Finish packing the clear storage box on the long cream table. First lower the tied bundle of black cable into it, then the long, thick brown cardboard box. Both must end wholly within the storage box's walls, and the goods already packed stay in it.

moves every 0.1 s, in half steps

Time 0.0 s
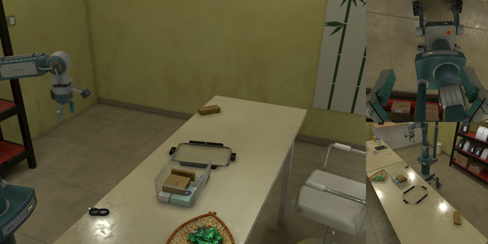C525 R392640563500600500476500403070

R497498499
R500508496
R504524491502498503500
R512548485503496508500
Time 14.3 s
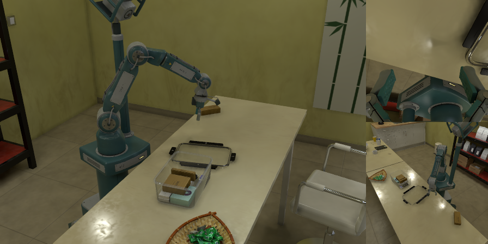C525 R515708710485599499505499400070

R514512621502486492500
R516512620502486492500
R515510623502486492500
R515510623503486493500
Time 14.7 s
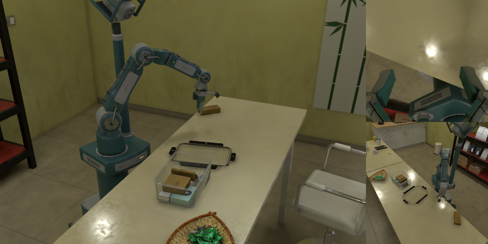C525 R518711737491600498516499401070

R516512620503486493500
R516512620503486493500
R514512618505486492500
R514512614505486492500
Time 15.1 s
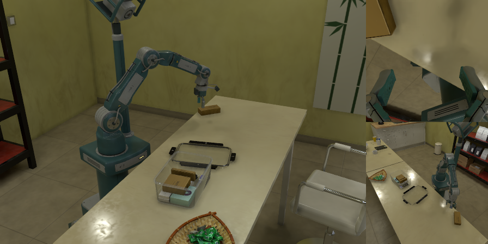C525 R521713760495600498525500403070

R512510603503488493500
R509506579501492494500
R506504551502494496500
R504500521
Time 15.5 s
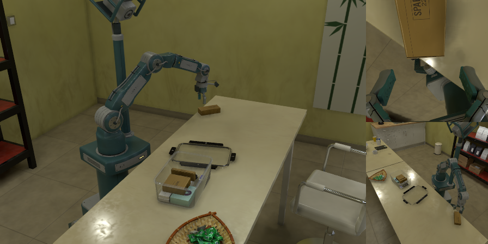C525 R524715781499600499533500406070

R500498504
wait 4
R499498498
hold
hold
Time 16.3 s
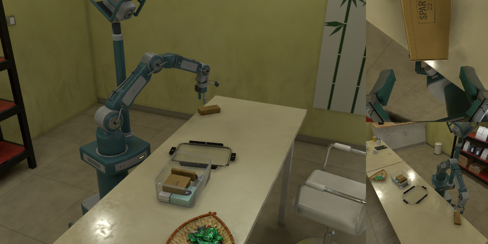C525 R524716781500600500534500406070

R499496498
hold
R502498499
R513504502
R528512506
R542528511
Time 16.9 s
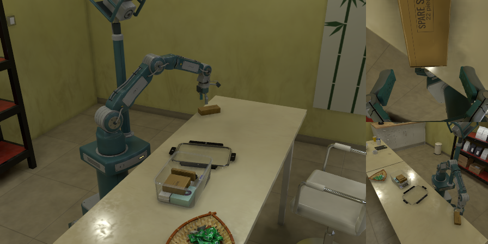C525 R526717782500600500533500406070

R549540514
R534550509
R514550503
R503540501501500497500
